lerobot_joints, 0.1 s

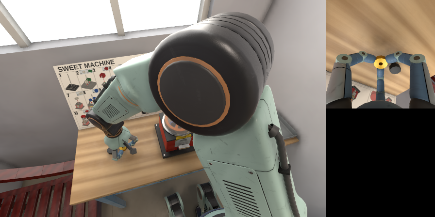R joints -38 21 110 -12 40 -46, 349 282 29, 1 0 -100, -5 100 0, 24, tips 0 -20 132, 18 10 132, -17 9 132. Torso joints 117. Base. Camera 63 189 619, 59 -17 -79, -28 -96 0
{"j1.pos": -38.1, "j2.pos": 21.3, "j3.pos": 109.6, "j4.pos": -12.3, "j5.pos": 39.7, "j6.pos": -46.0, "grip.pos": 17, "thumb_x.pos": 0.0, "thumb_y.pos": -20.4, "thumb_z.pos": 131.8, "index_x.pos": 17.7, "index_y.pos": 9.9, "index_z.pos": 131.8, "middle_x.pos": -16.9, "middle_y.pos": 9.3, "middle_z.pos": 131.9, "t1.pos": 117.1, "forward.pos": 0.0, "left.pos": 0.0, "turn_left.pos": 0.0}

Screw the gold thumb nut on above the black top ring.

{"j1.pos": -37.3, "j2.pos": 15.7, "j3.pos": 110.3, "j4.pos": -11.0, "j5.pos": 44.4, "j6.pos": -56.9, "grip.pos": 7, "thumb_x.pos": 0.0, "thumb_y.pos": -17.0, "thumb_z.pos": 130.0, "index_x.pos": 11.8, "index_y.pos": 7.1, "index_z.pos": 128.7, "middle_x.pos": -11.5, "middle_y.pos": 6.8, "middle_z.pos": 128.9, "t1.pos": 117.1, "forward.pos": -0.2, "left.pos": 0.2, "turn_left.pos": 0.0}
